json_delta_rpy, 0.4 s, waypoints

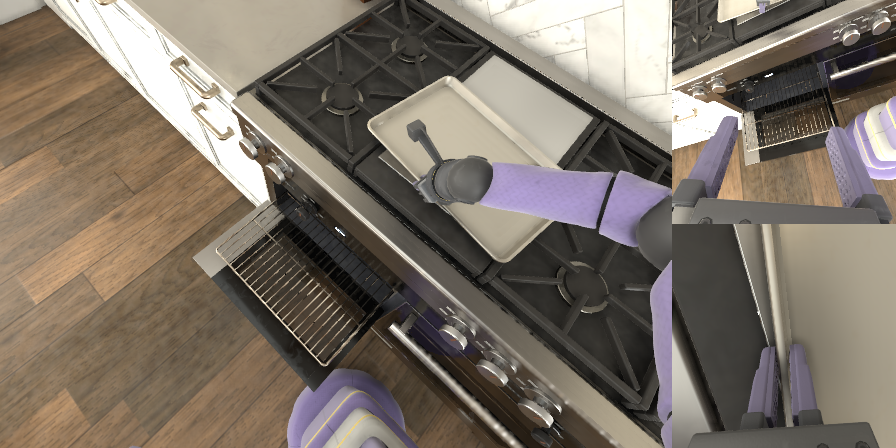R 342 -451 500, 38 -33 -86, -14 -95 30, 9. L 269 52 770, 4 -81 -59, -87 26 -42, 68. Camera 266 -74 1020, 23 -34 -91, -72 -69 7

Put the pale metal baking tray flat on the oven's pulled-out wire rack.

{"right": {"position": {"x": 34.9, "y": 29.8, "z": 4.1}, "rotation": {"roll": -6.1, "pitch": 0.8, "yaw": -4.0}, "grip": 0.00}, "left": {"position": {"x": 0.1, "y": -0.5, "z": 0.0}, "rotation": {"roll": 0.0, "pitch": -0.1, "yaw": 0.0}}}
